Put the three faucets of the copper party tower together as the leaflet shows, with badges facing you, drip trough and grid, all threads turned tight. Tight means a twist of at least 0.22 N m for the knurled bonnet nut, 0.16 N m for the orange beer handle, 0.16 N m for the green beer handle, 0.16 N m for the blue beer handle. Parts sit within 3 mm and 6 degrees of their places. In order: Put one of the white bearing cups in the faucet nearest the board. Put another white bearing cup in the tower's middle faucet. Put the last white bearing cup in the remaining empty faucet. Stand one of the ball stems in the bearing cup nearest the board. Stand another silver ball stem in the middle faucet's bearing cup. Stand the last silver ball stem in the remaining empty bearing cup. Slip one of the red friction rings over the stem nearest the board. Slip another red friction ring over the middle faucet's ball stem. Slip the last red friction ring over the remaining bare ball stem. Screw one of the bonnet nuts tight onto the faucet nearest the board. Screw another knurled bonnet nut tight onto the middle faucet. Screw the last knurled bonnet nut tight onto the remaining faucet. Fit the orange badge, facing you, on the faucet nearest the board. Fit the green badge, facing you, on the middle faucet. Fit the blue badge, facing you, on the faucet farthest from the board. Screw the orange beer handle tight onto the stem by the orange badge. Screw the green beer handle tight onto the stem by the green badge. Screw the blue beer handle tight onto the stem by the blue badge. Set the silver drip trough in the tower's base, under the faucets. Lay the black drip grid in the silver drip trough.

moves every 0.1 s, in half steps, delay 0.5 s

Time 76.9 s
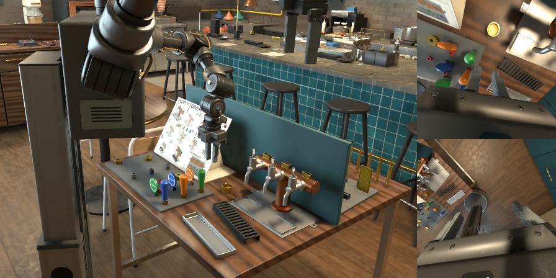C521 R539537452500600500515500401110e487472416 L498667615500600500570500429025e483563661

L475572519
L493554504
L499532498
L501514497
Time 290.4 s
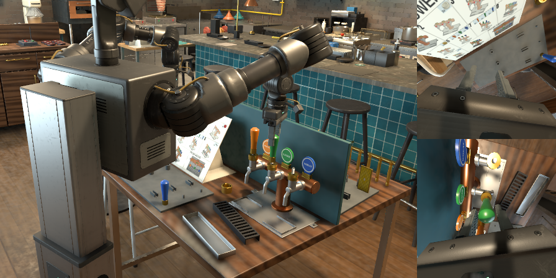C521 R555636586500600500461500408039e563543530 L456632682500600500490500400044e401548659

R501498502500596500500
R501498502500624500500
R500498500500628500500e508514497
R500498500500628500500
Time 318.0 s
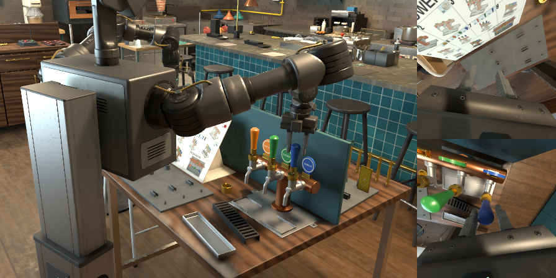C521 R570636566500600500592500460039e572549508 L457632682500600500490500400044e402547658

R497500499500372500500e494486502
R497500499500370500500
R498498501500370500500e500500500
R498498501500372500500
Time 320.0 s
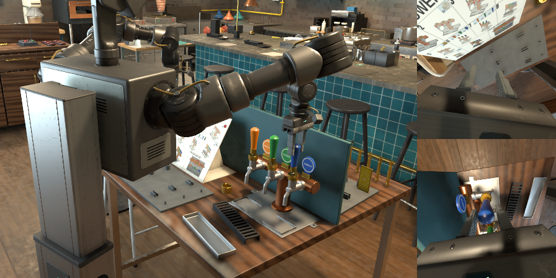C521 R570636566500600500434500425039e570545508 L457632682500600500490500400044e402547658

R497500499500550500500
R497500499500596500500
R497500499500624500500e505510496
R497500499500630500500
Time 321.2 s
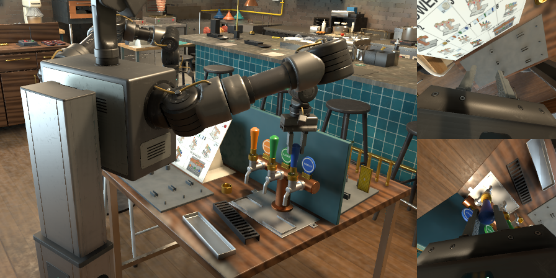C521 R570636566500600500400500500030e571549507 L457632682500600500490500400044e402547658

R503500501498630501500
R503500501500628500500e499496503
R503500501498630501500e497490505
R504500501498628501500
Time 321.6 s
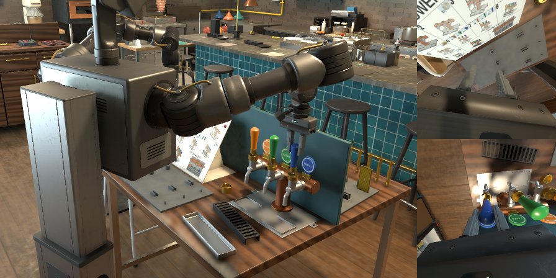C521 R570636566500600500438499578030e572550507 L457632681500600500490500400044e402547658

R504500501498630501500
R504500499498630501500e499498503
R504500499500632500500e494488502
R504500499498630501500
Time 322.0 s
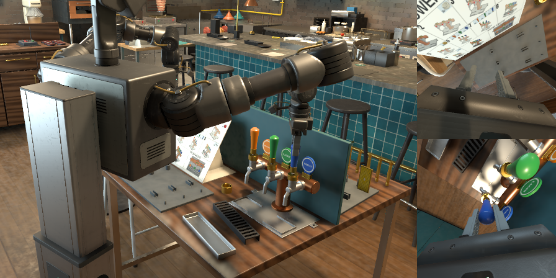C521 R569636566500600500521500598030e572550507 L456632682500600500490500400044e402547658

R503500497498630501500
R503500497500620500510e504510499
R501500497500582500509
hold
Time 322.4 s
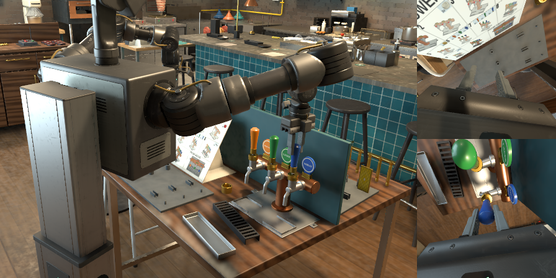C521 R570636566500600500590500545030e572550508 L456632682500600500490500400044e402547658

hold
hold
hold
R500498500500450500500
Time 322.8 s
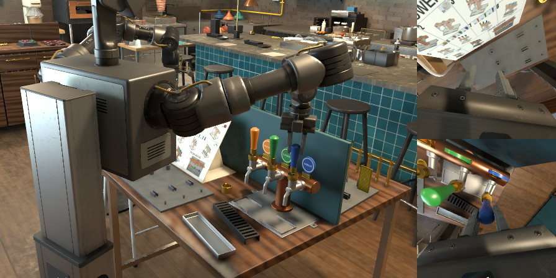C521 R570636566500600500593500462036e572550508 L457632682500600500490500400044e401547658

R500498500500402500500
R500500500500374500500e495486504
R498500501500372500500
R498500501500370500500
R498500501500370500500e495486504
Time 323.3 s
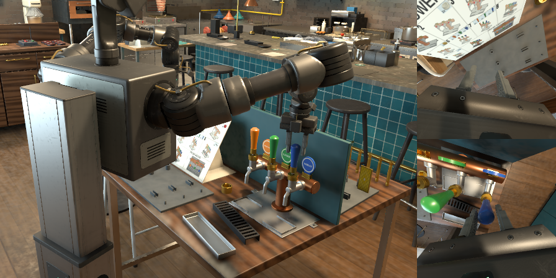C521 R570636566500600500591500458039e572551508 L457632682500600500490500400044e402547658

R497500499500370500500
R497498499500370500500
R497500499500370500500e493486504
R500500500500372500500
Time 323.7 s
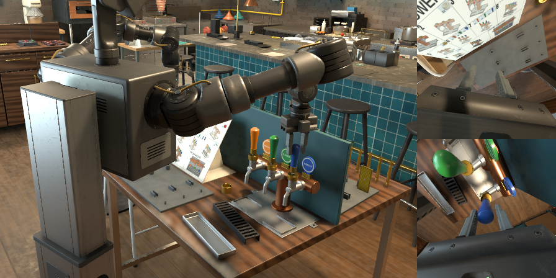C521 R570636566500600500592500540039e571549508 L457632682500600500490500400044e402547658

R500500500500370500500e500500500
R499498498500370500500
R499500498500370500500
R499500498500370500500
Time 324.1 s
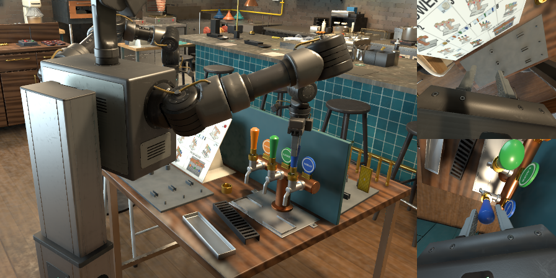C521 R570636566500600500536500593039e571546508 L457632682500600500490500400044e402547658

R499500498500370500500e501504497
R499498498500370500500
R499500498500370500500
R502500499500372500500
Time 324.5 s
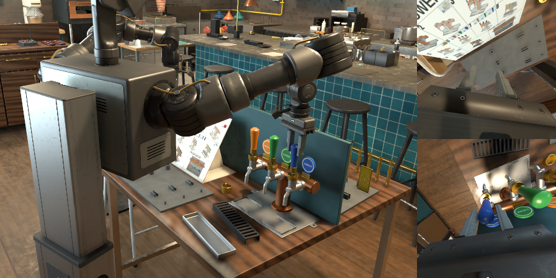C521 R570636566500600500441500581039e570545509 L457632682500600500490500400044e402547658

R502500499501370502500e502504499
R500498500501372502500
R500500500500370500500
R502500499500378500479
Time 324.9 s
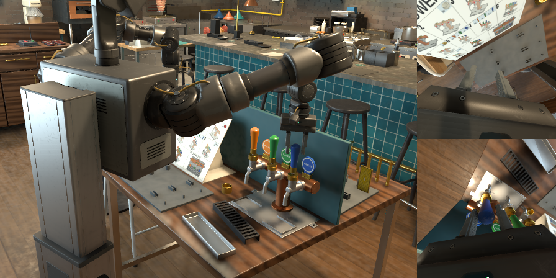C521 R570636566500600500400500505039e570545508 L457632682500600500490500400044e402547658

R500500500500420500500
hold
R497500499500494500500
R497500499500508500500
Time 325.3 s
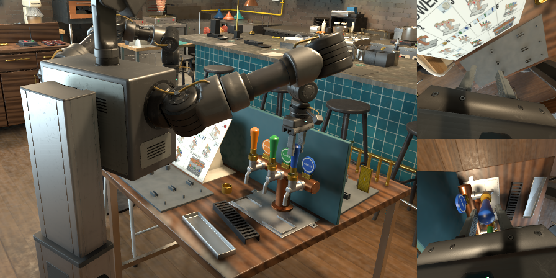C521 R570636566500600500434500425039e570545508 L457632682500600500490500400044e402547658

R497500499500550500500
R497500499500596500500e503506497
R497500499500624500500
R497500499500630500500
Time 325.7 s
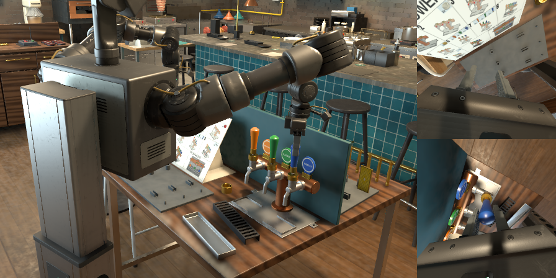C521 R570636566500600500475500403030e570544508 L457632682500600500490500400044e402547658

R498500501500630500500
R498500501500630500500e504510499
R498500501500630500500
R499500503500630500500
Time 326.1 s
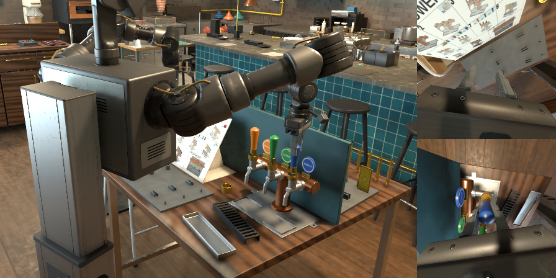C521 R570636566500600500437500422030e570545508 L457632682500600500490500400044e402547658

R499500503500628500500
R501500502500628500500e503508501
R501500502500630500500e499498503
R501500502500630500500e495490504
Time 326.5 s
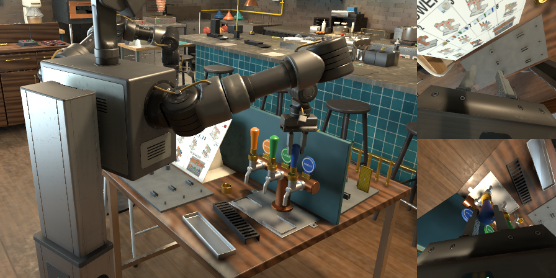C521 R570636566500600500400500501030e571548507 L457632682500600500490500400044e402547658

R503500501498628501500
R503500501498630501500
R503500501500630500500e503506501
R504500501500630500500e497490503
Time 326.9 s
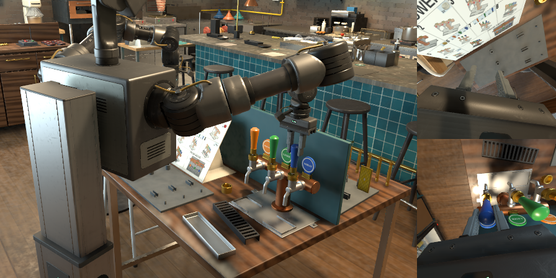C521 R570636566500600500438500578030e572550507 L457632681500600500490500400044e402547658

R504500501498630501500
R504500499498630501500
R504500499500632500500e502506499
R503500497500632500500e496490501
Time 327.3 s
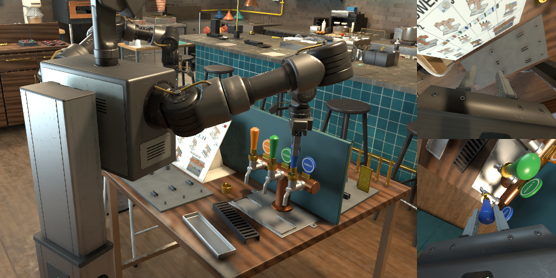C521 R569636566500600500521500598030e572550507 L456632682500600500490500400044e401548658

R503500497500630500500
R503500497500620500510e500500500
R501500497500580500509
R501498497500534500500
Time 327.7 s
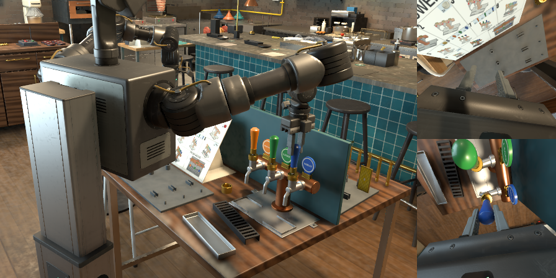C521 R570636566500600500589500545030e572550508 L456632682500600500490500400044e401547658

hold
R500500500500492500500
R498500501500450500500
R498500501500404500500
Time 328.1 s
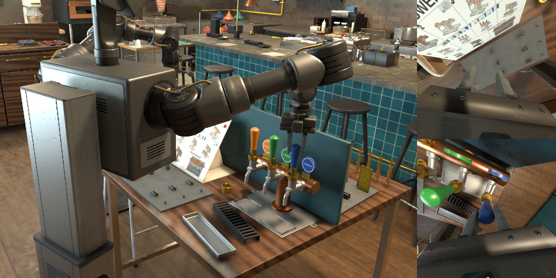C521 R570636566500600500593500462040e572550508 L457632682500600500490500400044e402547658

R498500501500376500500e495486504
R500500500500370500500
R498498501500372500500
R498498501500370500500e493486504
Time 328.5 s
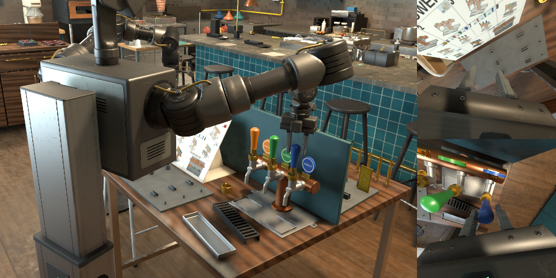C521 R570636566500600500592500460039e572550508 L457632682500600500490500401044e402547658

R498500501500370500500
R500500500500370500500
R497500499500372500500
R499500498500372500500
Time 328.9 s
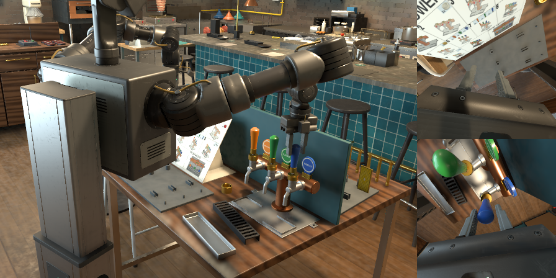C521 R570636566500600500591500541039e571548508 L457632682500600500490500400044e402547658

R499500498500370500500
R500498500500370500500
R497498499500370500500e503506497
R497500499500372500500
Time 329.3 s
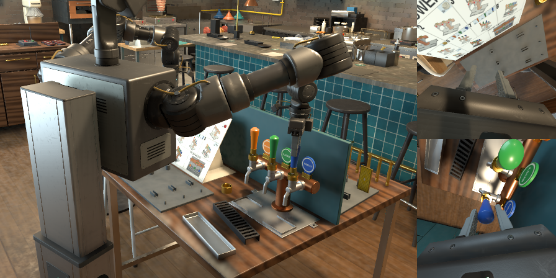C521 R570636566500600500526500597039e570545508 L457632682500600500490500400044e402547658

R499502498500372500500
R501500497500372500500
R501498497500370500500e503506497
R500498500501372502500
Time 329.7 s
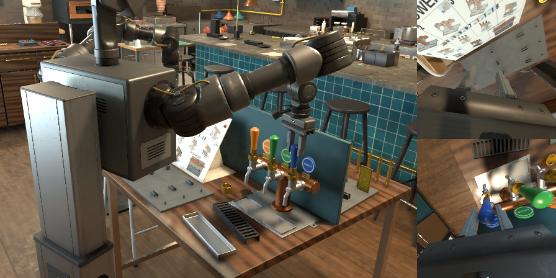C521 R570636566500600500441500580039e570544509 L457632682500600500490500400044e402547658

R500500500501370502500
R502502499500372500500
R502500499500370500500e502504499
R500498500500380500479
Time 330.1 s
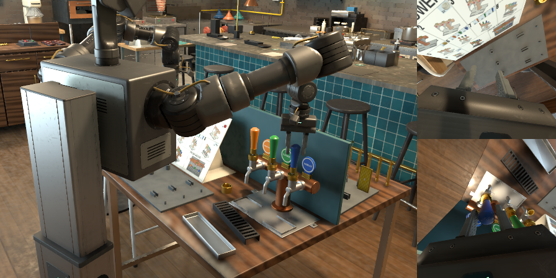C521 R570636566500600500400500505039e570545509 L457632682500600500490500400044e402547658

R500500500500420500500
R500500500500466500500
hold
hold
